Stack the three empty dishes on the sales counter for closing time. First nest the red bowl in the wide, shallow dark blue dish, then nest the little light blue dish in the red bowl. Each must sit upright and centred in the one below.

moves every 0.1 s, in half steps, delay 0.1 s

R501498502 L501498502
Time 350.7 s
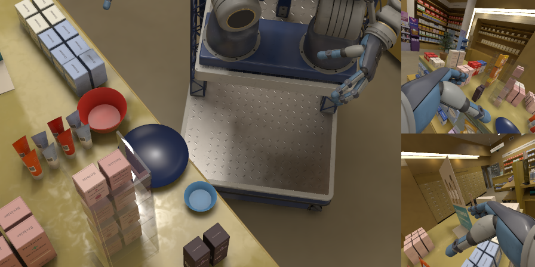C561 R441779491441531425419485557081t513490603i518589604m503590605r489590602e563749538 L565767430409537481481504598081t513510603i518411604m503411605r489410602e600744545

hold
R499500503 Li501500500r500509501
R499500503 L499500503m501500500r500536496
Li502500500m502500500r502554473
L499498503r502545457
Lr502522461
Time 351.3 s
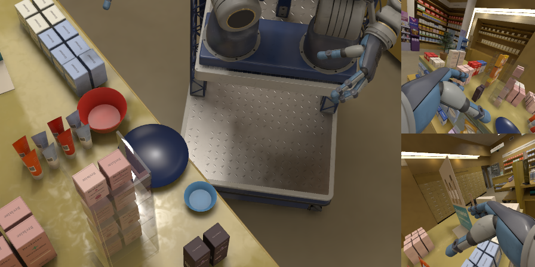C561 R441779491441531425419485557081t513490603i518589604m503590605r489590602e563749538 L565767430409537481481504598081t513510603i519411604m504411605r489445597e600744545

hold
hold
L497500504t500499500i500501500m500501500r500499496
L483508506497502499500t500488501i500515501m500512500
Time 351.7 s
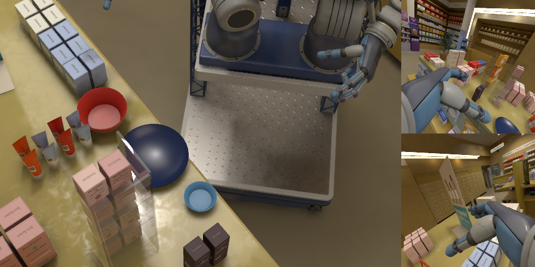C561 R441779491441531425419485557081t513490603i518589604m503590605r489590602e563749538 L565767430409537481481504598081t513511603i520411604m505411605r491467559e600744545

L464516514494506497500
L447524519493510495500t500486501i500513500m500512500
L435530522490512494500t500488500i500511500m500512500
L421538525486516489500t500487500i500512500m500512500
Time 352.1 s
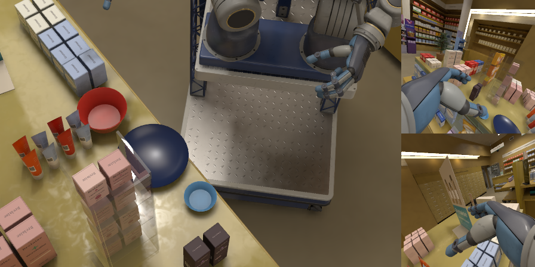C561 R441779491441531425419485557081t513490603i518589604m503590605r489590602e563749538 L558770432409539483485507599062t513499604i520426605m505422605r491466556e601744546

L412542530483522489500t500487500i500512500m500512500
L409544529480524488500t500489500i500505500m500511500
L411544528479526486500t500497500i500505500m500505500
L414542526478526484500t500497500m500505500
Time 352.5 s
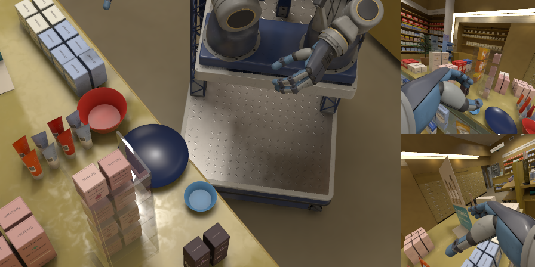C561 R441779491441531425419485557081t513490603i518589604m503590605r489590602e563749538 L540779438411544492501520598034t513484605i520438605m505436605r491466556e602743542

L418540524477526485500i500502500m500501500r500500499
L421540525477528487500t500493499i500503499m500504499r500500498
L422538524477528487500t500498500i500502500m500502500r500500499
L424536523477526485500i501500500m500501500
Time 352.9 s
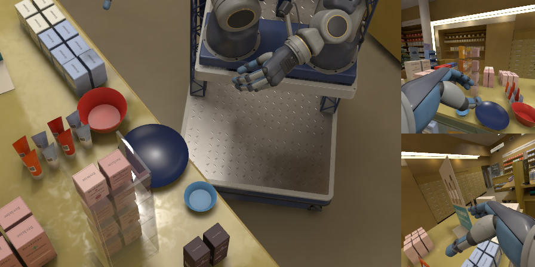C561 R441779491441531425419485557081t513490603i518589604m503590605r489590602e563749538 L522789444415553501523535591027t513481605i520441605m505441605r491466555e598741533

L426536522478526484500i500499500r500500501
L424538523479526486500i500499500m500499500
L423538526477526487500
L422538524477528485500
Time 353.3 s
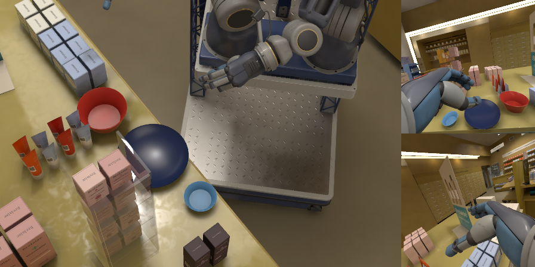C561 R441779491441531425419485557081t513490603i518589604m503590605r489590602e563749538 L505798449423563508544545578026t513480605i520442605m505442605r491466555e591740522

L421540525478528484500
L419542526479526486500
L417544527477526487500
L414550524477526487500
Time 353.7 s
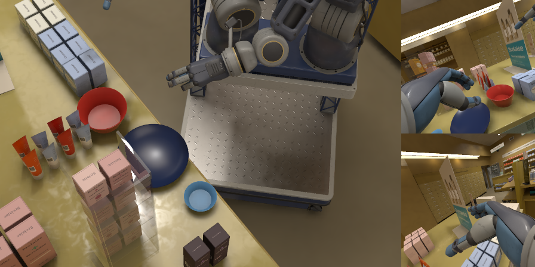C561 R441780491441531425419485557081t513490603i518589604m503590605r489590602e563749538 L486809455434574511566550556026t513480605i520441605m505441605r491466556e580742506

L414554524480524488500
L421558521483520489500
L430560516486516491500
L448552509491510496500
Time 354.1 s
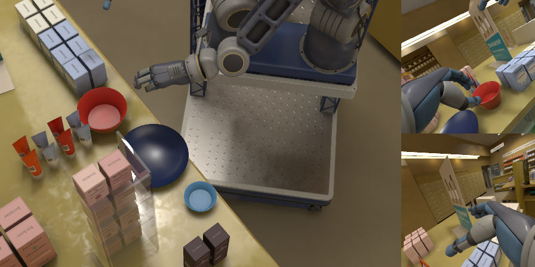C561 R441780491441532425419485557081t513490603i518589604m503590605r489590602e563749538 L470820459442581511577551538026t513480605i520441605m505441605r491466556e570746497

L470540502
L487522500
L494510501
L498504501
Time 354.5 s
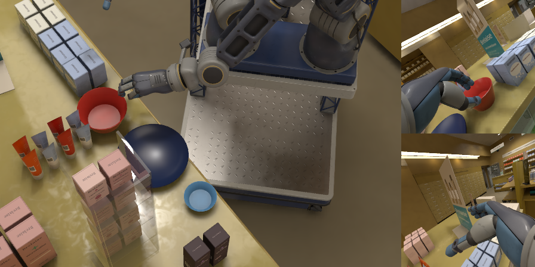C561 R441780491441532425419485557081t513490603i518589604m503590605r489590602e563749538 L462829459444582510580550532026t513480605i520441605m505441605r491466556e562751490

hold
hold
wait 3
L502496504
hold
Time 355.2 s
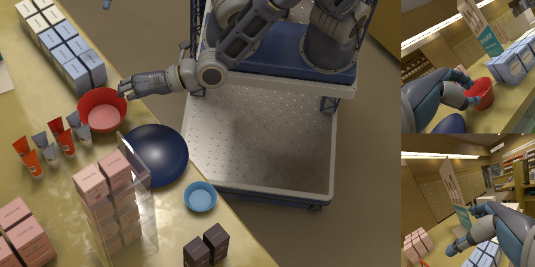C561 R441780491441532425419485557081t513490603i518589604m503590605r489590602e563749538 L461830459444582510580550533026t513480605i520441605m505441605r491466556e561751490

hold
hold
L496516500
L490532498
L487538496
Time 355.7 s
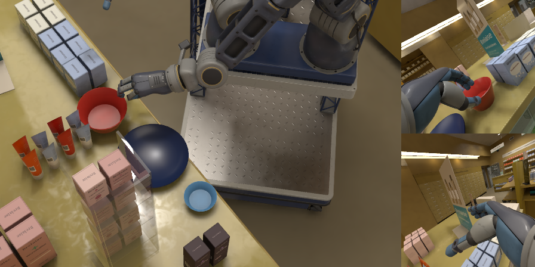C561 R441780491441532425419485557081t513490603i518589604m503590605r489590602e563749538 L461831459444582510580550533026t513480605i520441605m505441605r491466556e560751490

L487536496500500500500
L489530497
L493520499
L496510502
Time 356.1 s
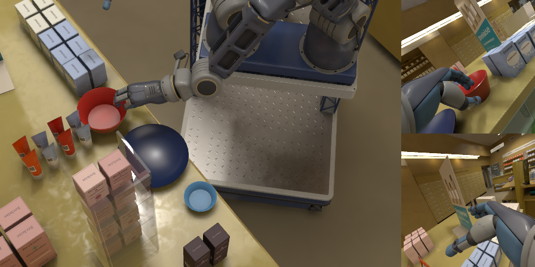C561 R441780491441532425419485557081t513490603i518589604m503590605r489590602e563749538 L458840458444582510580550533026t513480605i520441605m505441605r491466556e554756485

L499504503
hold
hold
L501498502
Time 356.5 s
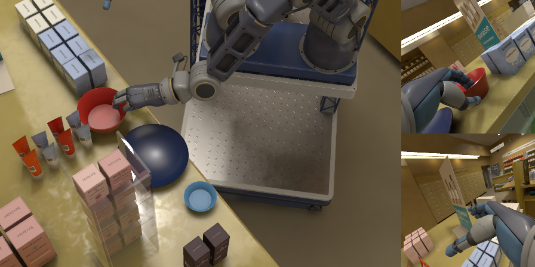C561 R441780491441532425419485557081t513490603i518589604m503590605r489590602e563749538 L458841458444582510580550533026t513480605i520441605m505441605r491466556e553757485

hold
Lt500494500i500505500m500505500
hold
Li500505500m500505500
Lt500495500i500505500m500505500
Lt500495500i500505500m500505500
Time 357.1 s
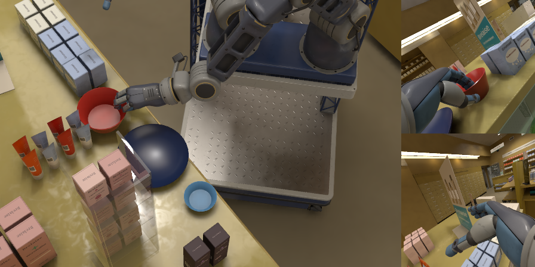C561 R441780491441532425419485557081t513490603i518589604m503590605r489590602e563749538 L458841458444582510580550533015t513474605i520446605m505446605r491466556e554757485

Lt500495500i500505500m500505500
Lt500495500i500505500m500505500
Lt500495500i500505500m500505500
Lt500495500i500506500m500505500
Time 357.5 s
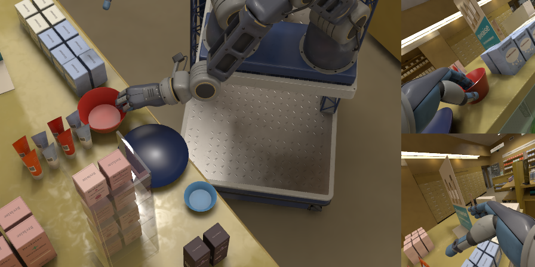C561 R441780491441532425419485557081t513490603i518589604m503590605r489590602e563749538 L458841458444582510580550533004t513469605i520452606m505452606r491466556e554757485

Lt500495500i500506500m500506500
Lt500495498i499503499m500502499r500500499
Lt501489495i498504497m500504497r500500497
L502498504t501485493i498506496m499505495
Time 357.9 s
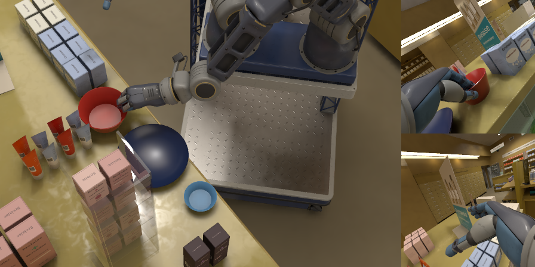C561 R441780491441532425419485557081t513490603i518589604m503590605r489590602e563749538 L458841458444582510580550533000t513467605i520455606m505455606r491466555e554757485

L506486508
L514470511i498508498m499507497r500500498
L522456507500498500500t502487495i498508497r500500498
L529448499500496500500m500508497r500500498
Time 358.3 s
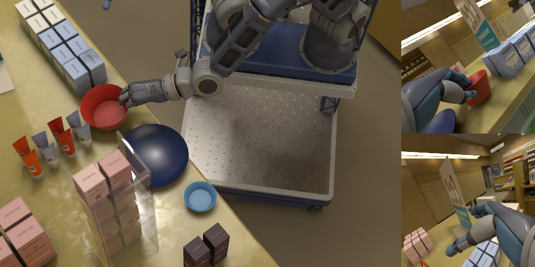C561 R441780491441532425419485557081t513490603i518589604m503590605r489590602e563749538 L460837459444582510580550533000t513465604i520454606m505454605r491466552e556755487

L543446478500488500500
L555452458500480500500r500500498
L565468444500476500500
L573486436500474500500
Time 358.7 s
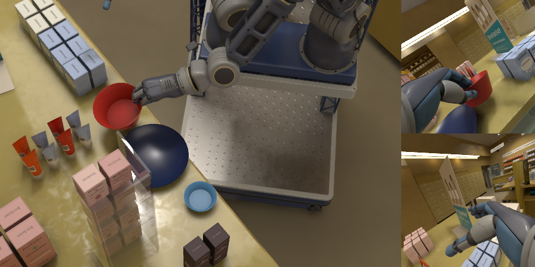C561 R441780491441531425419485557081t513490603i518589604m503590605r489590602e563749538 L472826450444583503575550543000t513465604i520454605m505455606r491466550e567748494

L568498436500474500500r500499498
L559508440498478501500
L543512453498484501500
L527512466500488500500
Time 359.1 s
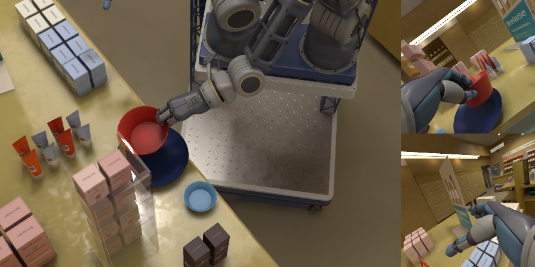C561 R441780491441532425419485557081t513490603i518589604m503590605r489590602e563749538 L483827438443582494568550554000t513465604i520454605m505455606r491465548e570747494

L513506482t501487495r500499499
L505502493
L504500498498498501500
hold
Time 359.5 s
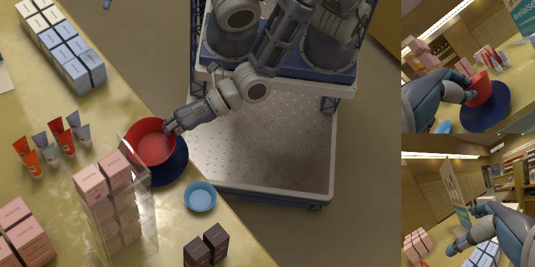C561 R441780491441532425419485557081t513490603i518589604m503590605r489590602e563749538 L486829434444582492565550557000t513465604i520454605m505455606r491464547e570747493

hold
hold
hold
hold
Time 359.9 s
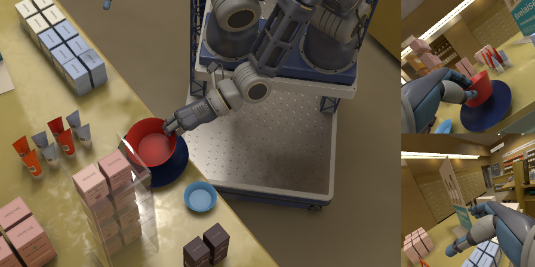C561 R441780491441532425419485557081t513490603i518589604m503590605r489590602e563749538 L486829434444582491565550557000t513465604i520454605m505455606r491464547e570747493

L499498503
hold
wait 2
L503516501496502505500
L504532498493502508500
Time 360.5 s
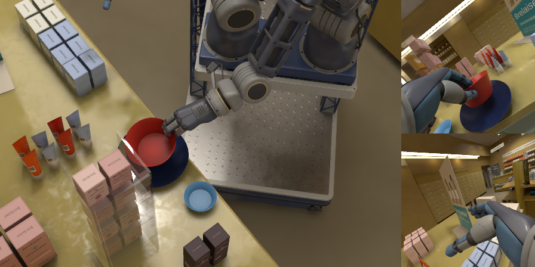C561 R441780491441532425419485557081t513490603i518589604m503590605r489590602e563749538 L486829434444582491565550557000t513465604i520454605m505455606r491464547e569747493

L504540498493502508500
L501536502
L501530502
L501522502498500501500
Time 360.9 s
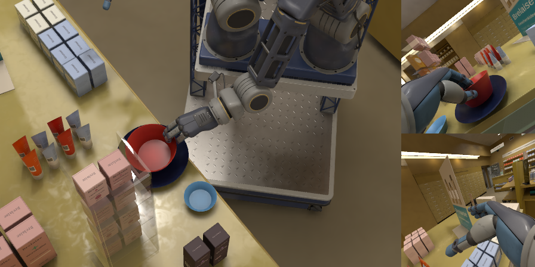C561 R441780491441532425419485557081t513490603i518589604m503590605r489590602e563749538 L486837433440579489563556554000t513465604i520454605m505455606r491464547e565751487

L501512502
hold
hold
Lt501494498i499504499m500504498
Lt500501500i500501500m500501500
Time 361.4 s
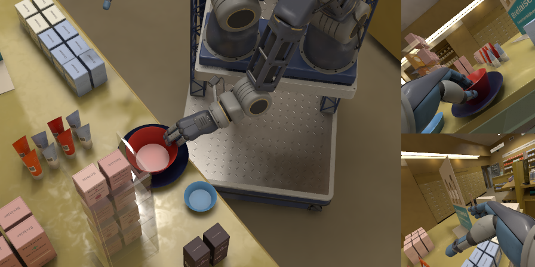C561 R441780491441532425419485557081t513490603i518589604m503590605r489590602e563749538 L486840433439579488563556554000t513466604i520454606m506454606r491464547e563752485

Lt500502500i500498500m500498500
Lt500504500i500496500m500496500
Lt500510500i500489500m500489499r500501502
Lt500512500i500488499m500488499r500502505
Li500492499m500492499r500502506
